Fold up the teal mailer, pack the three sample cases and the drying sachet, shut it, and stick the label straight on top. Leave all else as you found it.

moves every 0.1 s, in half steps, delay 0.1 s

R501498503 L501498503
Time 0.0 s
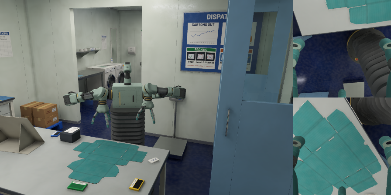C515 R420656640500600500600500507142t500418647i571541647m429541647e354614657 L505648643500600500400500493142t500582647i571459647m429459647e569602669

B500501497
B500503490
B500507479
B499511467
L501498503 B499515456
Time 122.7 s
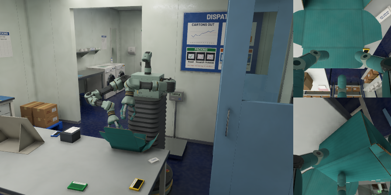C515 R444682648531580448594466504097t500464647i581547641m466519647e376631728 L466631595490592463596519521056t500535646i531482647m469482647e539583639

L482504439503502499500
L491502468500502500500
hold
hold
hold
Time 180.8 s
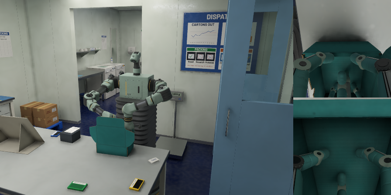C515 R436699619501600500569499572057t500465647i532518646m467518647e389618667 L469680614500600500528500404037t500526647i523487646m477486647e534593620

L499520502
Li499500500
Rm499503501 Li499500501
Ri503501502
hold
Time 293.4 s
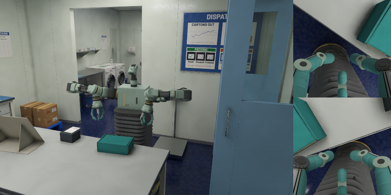C515 R403659671507599485483516597036t500474646i522513647m477513647e340604716 L501659648488599490442485420036t500526646i522487646m478487646e577603659

R491494522531594504500 L515494515523410481500
R494494519524570505500 L513494512517434485500
R497496512514542503500 L508494508510460491500
hold
hold
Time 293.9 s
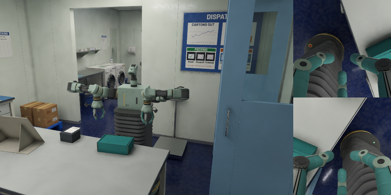C515 R402659674500600500531500595036t500474646i522513647m477513647e343602713 L504658650500600500483500401036t500526646i522487646m478487646e573601658

hold
hold
L499498502 B500501499
B498505493
B495512482
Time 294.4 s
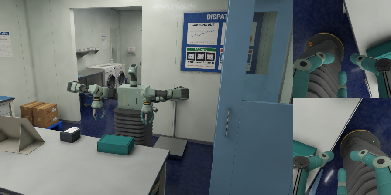C515 R402659675500600500532500595036t500474646i522513647m477513647e343602713 L503658650501600500484500401036t500526646i522487646m478487646e573601657

B492522467
L507498505 B489532454
B486541442
B483548433
B482553425
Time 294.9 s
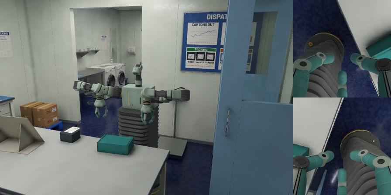C515 R407659689500600500548500588036t500474646i522513647m477513647e356602737 L504658648501600500468500405036t500526646i522487646m478487646e574601643

B482556420
R500498500 B482557418
B482557419
B482555422
B483551428
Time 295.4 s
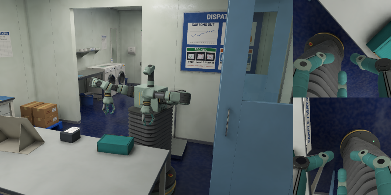C515 R422659710500600500570500571036t500474646i522513647m477513647e385602770 L503658644501600500443500418036t500526646i522487646m478487646e569601620

B485545436
B487538446
B490529458
B493519472
B497509486
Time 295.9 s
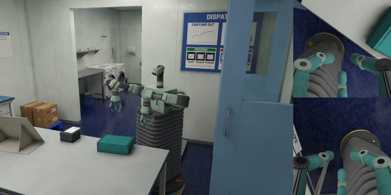C515 R434658721500600500581500558036t500474646i522513647m477513647e408602787 L502658641500600500430500429036t500526646i522487646m478487646e562601607

hold
hold
hold
hold
hold
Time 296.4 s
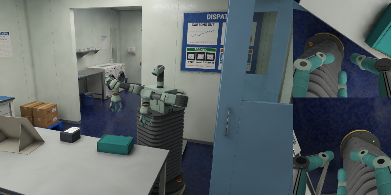C515 R434659722500600500582500558036t500474646i522513647m477513647e409602787 L502658642500600500429500429036t500526646i522487646m478487646e562601607

R483496493496518494500
R458498487490538487500
R427498478483562478500
R407498473478580474500
R396496470474592470500
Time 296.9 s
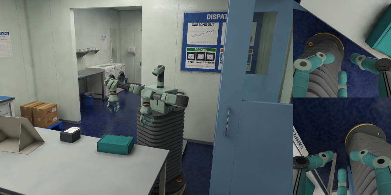C515 R426658719508599493593495536036t500474646i522513647m477513647e409607792 L502658642500600500429500429036t500526646i522487646m478487646e562601607

R388496467472598467500
R386496466472600467500
R386496466473602465500
R386498466473602465500
R386498466472602467500
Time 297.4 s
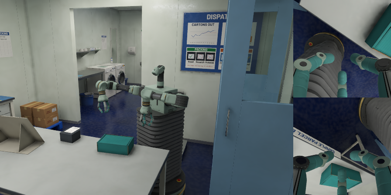C515 R405658711517593467594474476036t500474646i522513647m477513647e408616798 L502658642500600500429500429036t500526646i522487646m478487646e562601607

R388498467472602467500
R389496465472602467500
R389496465472604467500e499528502
R392496464471604466500
R392496464471604466500
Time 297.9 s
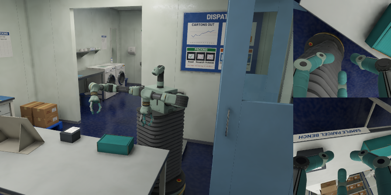C515 R381658703504581442546447429036t500474646i522513647m477513647e408623800 L502658642500600500429500429036t500526646i522487646m478487646e562601607

R392496462471602466500
R394496463472600467500
R400496463474596468500
R415496469477582473500
R435496475482564480500
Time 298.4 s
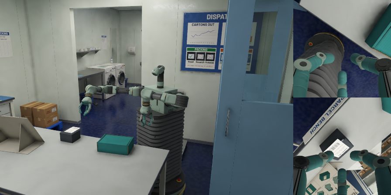C515 R361657695481572433488431429036t500474646i522513647m477513647e407627796 L502658642500600500429500429036t500526646i522487646m478487646e562601607

R459496485488542487500
hold
hold
hold
hold
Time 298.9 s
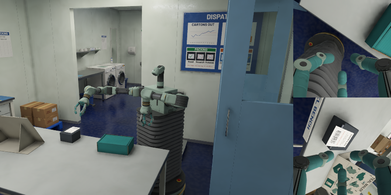C515 R357657694475571434475429434036t500474646i522513647m477513647e407628793 L502658642500600500429500429036t500526646i522487646m478487646e562601607

hold
R503524499489500506500
R503554497476500510500
R503588497463500515500
R504604495455500516500
R502608494452500517500
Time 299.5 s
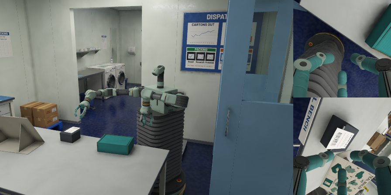C515 R357667693471559425480419444036t500474646i522513647m477513647e408638799 L502658642500600500429500429036t500526646i522487646m478487646e562601607

R502602490454500518500
R499580482463500515500
R494554474476500512500
R490528466
R487514458
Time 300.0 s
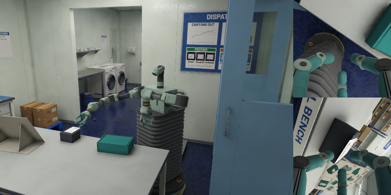C515 R356681689468538413487408464036t500474646i522513647m477513647e412653800 L502658642500600500429500429036t500526646i522487646m478487646e562601607

R488506456
R488500456
R491498468
hold
hold
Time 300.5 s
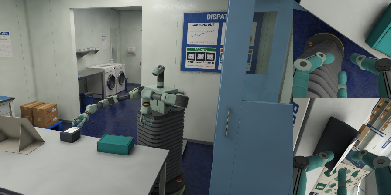C515 R353683681468538413487407464036t500474646i522513647m477513647e411655792 L502658642500600500429500429036t500526646i522487646m478487646e562601607

hold
R502496501
hold
Rt500504500i496498500m503498500
Rt500505500m504498500
Ri496498500m504498500
Rt500505500i496498500m504497500
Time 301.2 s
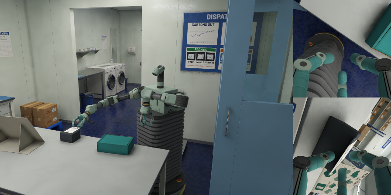C515 R353683681468538413487407464029t500478646i519511647m480512647e411655792 L502658642500600500429500429036t500526646i522487646m478487646e562601607

Rt500505500i496498500m504497500
Rt500505500i496498500m504497500
Rt500505500i496497500m505498500
Rt500505500i496497500m505498500
Rt500505500i496497500m505498500
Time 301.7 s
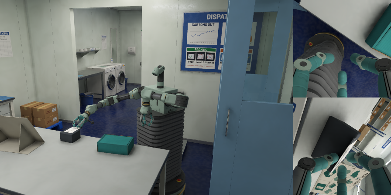C515 R353683681468538413487407464015t500486647i514508647m486508647e411655792 L502658642500600500429500429036t500526646i522487646m478487646e562601607

Rt500505500i495498500m505497500
Rt500505500i495498500m505497500
Rt500505500i495498500m505497500
Rt500505500i495497500m505497500
Rt500500499i495496499m505496499
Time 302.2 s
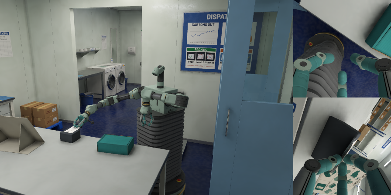C515 R353683682468538413487407464003t500491647i508506647m492506647e411655792 L502658642500600500429500429036t500526646i522487646m478487646e562601607

Rt500504498i496497497m504496497
Rt500508495i491494493m509494493
Rt500513493i487492490m514492490
hold
Rm513491491
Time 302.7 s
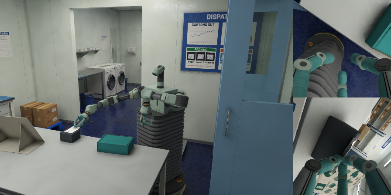C515 R353682681467537413488407465000t500492646i506505646m494505646e411655792 L502658642500600500429500429036t500526646i522487646m478487646e562601607

hold
hold
R502486496e497488492
R500472494
R498460488
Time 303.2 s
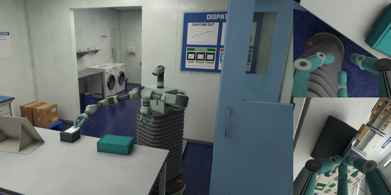C515 R353682681468537413487407465000t500492646i506505646m494505646e410654792 L502658642500600500429500429036t500526646i522487646m478487646e562601607

R497454486
R496448483
R496446483
R496444479
R495446476
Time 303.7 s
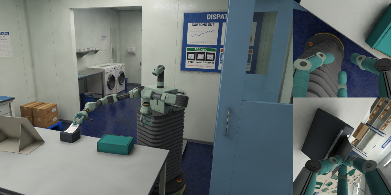C515 R352674679468538413487407464000t500493646i506505646m494504646e409650789 L502658642500600500429500429036t500526646i522487646m478487646e562601607

R495442476
R496442479
R496438483
R499436491503500499500
R504430502505500498500
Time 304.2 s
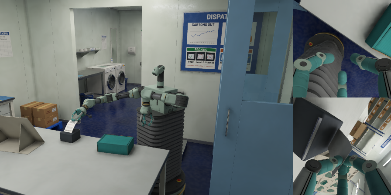C515 R351664674468538413487407464000t500493646i506505646m494504646e407645785 L502658642500600500429500429036t500526646i522487646m478487646e562601607

R508422512508500497500
R513418525510500496500
R517416533510500496500
R517420537510500496500
R520430536512498498500
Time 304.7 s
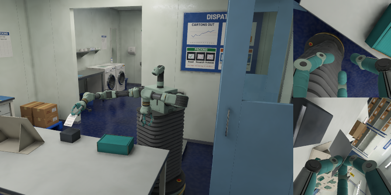C515 R352650677468543415485410460000t500493646i506505646m494504646e406635788 L502658642500600500429500429036t500526646i522487646m478487646e562601607

R529452536513486505500
R546476536518470514500
R569498542523446527500
R590510548529428536500
R608514553533412542500
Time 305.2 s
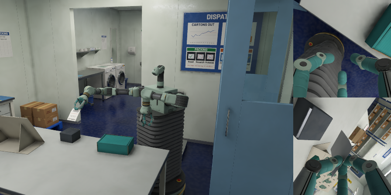C515 R359644684478550416499414449000t500493646i506505646m494504646e407631794 L502658642500600500429500429036t500526646i522487646m478487646e562601607

R617516557536406545500
R622516557537402548500
R623518557538400548500
R623518557538400548500
R623518557538400548500
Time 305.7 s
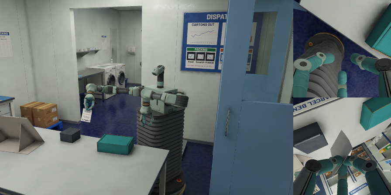C515 R381648695509567427555435447000t500493646i506505646m494504646e408626799 L502658642500600500429500429036t500526646i522487646m478487646e562601607

R625518558539400546500
R625518558540400549500e500444485
R626518556540400549500
R626520556540402549500
R626520556540402549500
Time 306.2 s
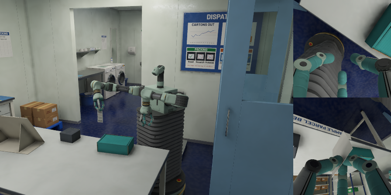C515 R405653707522588457594469485000t500493646i506505646m494504646e408617798 L502658642501600500429500429036t500526646i522487646m478487646e562601607

R626520556541402547500
R622520557539404546500
R616518554536410543500
R596516546530426536500
R574512535523444527500
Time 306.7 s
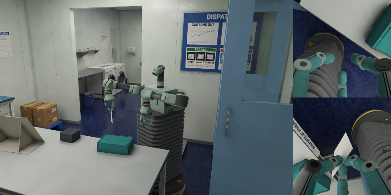C515 R427657718508599491591496541000t500493646i506505646m494504646e409607791 L502658642500600500429500429036t500526646i522487646m478487646e562601607

R545506523515466517500
hold
hold
hold
R504498502
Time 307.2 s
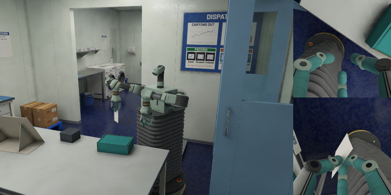C515 R434659722499600500582501558000t500493646i506505646m494504646e409604787 L502658642500600500429500429036t500526646i522487646m478487646e562601607

hold
hold
B501495505
B502487515
B504476527
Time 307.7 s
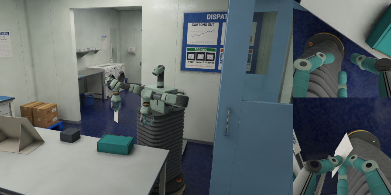C515 R434658721499600500581501559000t500493646i506505646m494504646e406604786 L502658642500600500430500428036t500526646i522487646m478487646e563601608

B505466538
B507457548
B509449558
B511442566
B512436573
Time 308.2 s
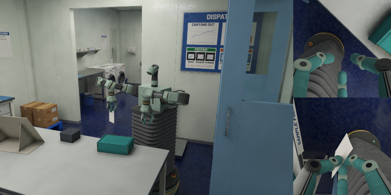C515 R419659716499600500568500574000t500493646i506505646m494504646e383604776 L502658652500600500446500416036t500526646i522487646m478487646e568601628

B514431578
B515428582
B515427584
B515427584
B515428582
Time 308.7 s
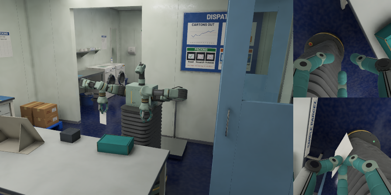C515 R402659705500600500547500588000t500493646i506505646m494504646e350604752 L499658665501600500469500405036t500526646i522487646m478487646e569601661

B514431579
B513435574
B511440568
B510447560
B508456551
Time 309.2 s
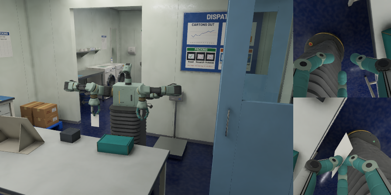C515 R388659690500600500521500598000t500493646i506505646m494504646e327604723 L492658677501600500496500400036t500526646i522487646m478487646e562601690

B506465540
B504474530
B502484518
hold
hold
